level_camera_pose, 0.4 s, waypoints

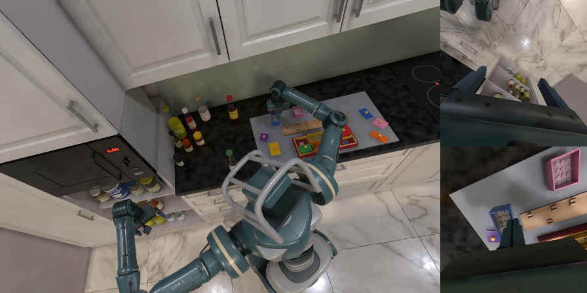R 109 1019 831, 0 100 0, 100 0 0, 2. L -499 914 251, 0 100 0, -83 0 -56, 110. Base. Camera 1118, -18 82 54, 98 21 0
R527755458500600500600500500002 L375728313500600500417500444110 B500500500

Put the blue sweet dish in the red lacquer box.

R545737448501600500593499464000 B500501500
